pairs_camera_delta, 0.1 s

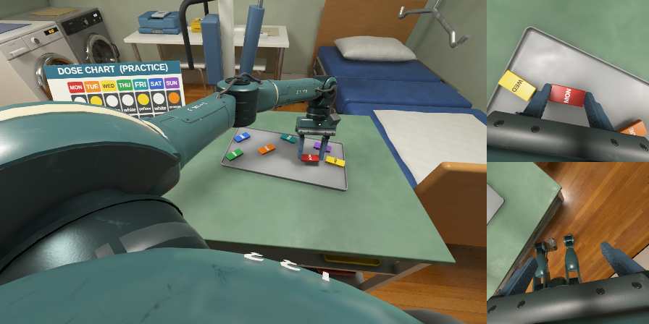R 372 77 138, 0 68 73, 71 52 -48, 110. L 217 -21 650, -3 92 38, -100 -5 4, 57. Base. Head 45 47. Camera 498, 0 -68 -73

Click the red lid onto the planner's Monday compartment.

R: position x=+0 y=+0 z=+0 | L: position x=-22 y=-7 z=-12 rotation rx=-0.1 ry=+0.0 rz=+0.0 grip=-10 | base forward=+0 left=+0 turn_left=+0.0
